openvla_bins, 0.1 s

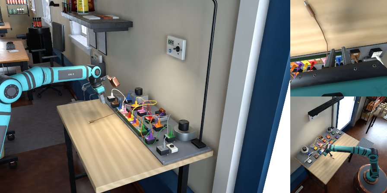R -286 32 1744, 20 84 50, -53 -34 78, 21. Camera 802, 2 -93 -38

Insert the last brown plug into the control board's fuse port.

125 133 120 118 119 139 49
